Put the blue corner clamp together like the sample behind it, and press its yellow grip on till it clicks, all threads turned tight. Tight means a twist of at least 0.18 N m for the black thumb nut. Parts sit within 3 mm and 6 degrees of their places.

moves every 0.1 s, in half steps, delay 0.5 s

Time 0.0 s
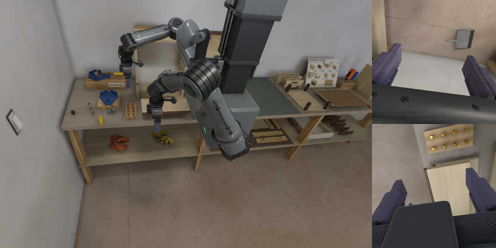C542 R428684539500600500479500598094e497597561 L482680442500600500521500402094e520574382

hold
R500496500 L500496500
R500488500e500488500 L500488500e500488500
R500478500e500476500 L500478500e498476500
R500468500e500466500 L500468500e498466500
R500460500e500460500 L500460500e500460500
R500450500e502454498 L500450500e504456500
R500450500e502456498 L500452500e504456500
R500454500e500458500 L500454500e502458500
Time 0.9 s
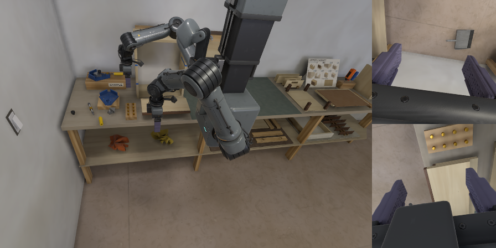C542 R428682539500600500479500598094e498596561 L482678442500600500521500402094e520573382

R500458500e500460500 L500458500e500458500
R500460500e500458500 L500458500e500460500
R500460500e500458500 L500458500e500460500
R500462500e500460500 L500462500e498460500
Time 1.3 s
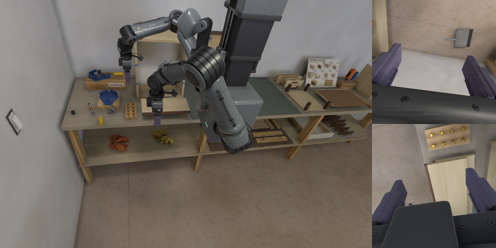C542 R428672539500600500479500598094e498587560 L482668442500600500521500402094e520564381

R500462500e500460500 L500462500e498460502
R500460500e500460500 L500460500e500460500
R500458500e500460500 L500458500e500460500
R500460500e500460500 L500460500e500460500
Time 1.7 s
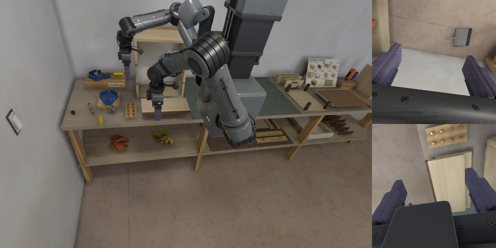C542 R428663539500600500479500598094e498577560 L482659442500600500521500402094e521555381

R500462500e500460500 L500462500e500460502
R500462500e500460500 L500462500e500460502
R500462500e500462500 L500462500e498460500
R500460500e500460500 L500460500e500460500
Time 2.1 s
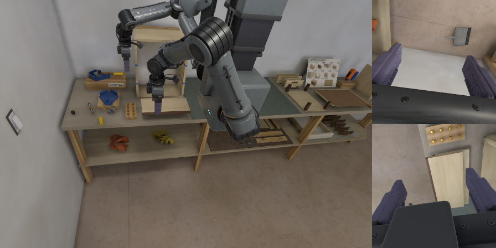C542 R428655539500600500479500598094e498568560 L482651442500600500521500402094e521546381

R500460500e500460500 L500460500e500460500
R500464500e498462502 L500466500e496462500
R500476500e496468502 L500476500e492468503
R500488500e498482502 L500488500e496482502
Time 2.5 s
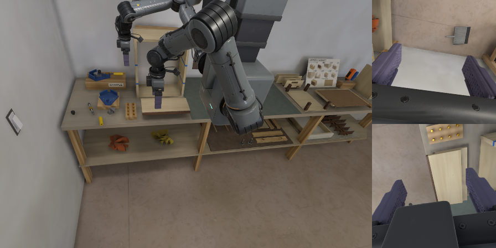C542 R428646539500600500479500598094e498559560 L482642442500600500521500402094e521536381

hold
hold
hold
hold
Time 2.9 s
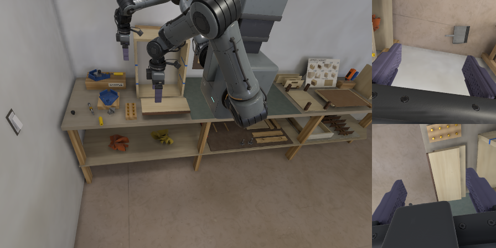C542 R427636539500600500479500598094e498550560 L482633442500600500521500402094e520528381

hold
R527488488 L500498500500500500460
R558476475e544482516 L500498500500500500460
R581468467e564474517 L500500500500500500460
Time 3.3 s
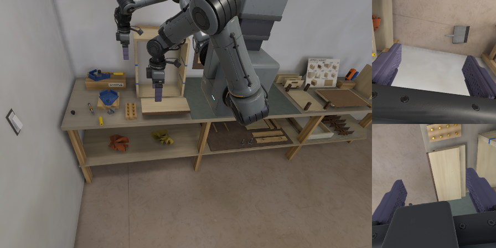C542 R428636539500600500479500598094e497548561 L482632442500600500521500402094e520525382

R597460460e579466511
R611456454e586472515
R614454452e587474511 L500498500500500500460
R613456454e589476504
R607458457e581488507
